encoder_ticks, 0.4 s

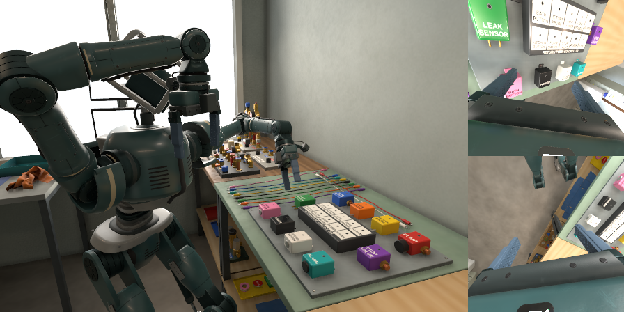R joints 152 31 -110 99 -37 99 -118, 332 -119 367, 0 0 -100, 0 100 0, 110. L joints 66 98 -59 129 106 -60 -108, 378 310 144, 39 -41 -82, 54 -61 57, 110. Torso joints 298. Base. Camera 750 -601 519, -54 80 -27, 83 55 -3
3779,2403,799,3171,1628,3172,708,110,2802,3158,1377,3511,3259,1362,818,110,298,0,0,2048

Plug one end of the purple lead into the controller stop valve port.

3779,2403,799,3172,1627,3172,709,110,2714,3230,1446,3547,3421,1148,861,110,298,0,0,2048
